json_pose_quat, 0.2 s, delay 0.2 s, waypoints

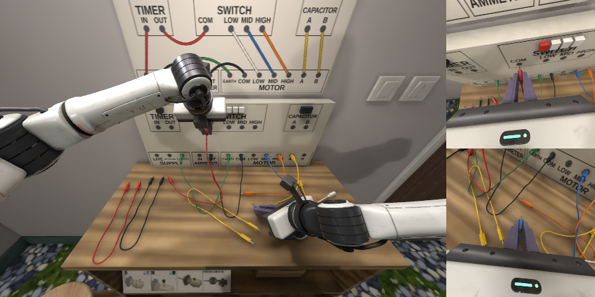R 444 -116 877, 56 32 -76, 49 -87 0, 12. L 624 66 1076, 64 1 -77, 2 -100 1, 12. Base. Head 1 35. Camera 158 1 1325, 82 1 -57, 2 -100 0
{"right": {"position": [0.444, -0.116, 0.877], "rotation": [0.087, -0.909, -0.235, -0.333], "gripper": 0.012}, "left": {"position": [0.624, 0.066, 1.076], "rotation": [0.000, -0.940, -0.012, -0.340], "gripper": 0.012}, "base": [0.000, 0.000, 0.000], "head": [0.016, 0.610]}

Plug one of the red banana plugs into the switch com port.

{"right": {"position": [0.444, -0.116, 0.878], "rotation": [0.084, -0.910, -0.233, -0.333], "gripper": 0.000}, "left": {"position": [0.634, 0.067, 1.076], "gripper": 0.000}}
